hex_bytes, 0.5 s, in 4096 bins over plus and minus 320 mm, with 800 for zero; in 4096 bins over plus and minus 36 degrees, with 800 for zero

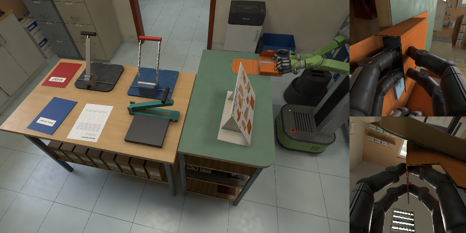R 732 1027 1359, -98 -7 18, -19 37 -91, 0, tips 18 -7 146, 18 6 146, -18 6 147, -18 -6 147. L 700 1036 1208, -88 38 28, -36 -92 12, 0, tips 18 5 146, 18 -7 147, -18 -7 147, -18 5 145. Base. Camera 1075, -5 79 61, 100 6 0

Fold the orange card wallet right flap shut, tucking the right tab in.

7B985080671C81442CFFF8007F680380080C80780080E8078007F2807800800800800800800FFF8008008008008008008008007FA800800800800800800
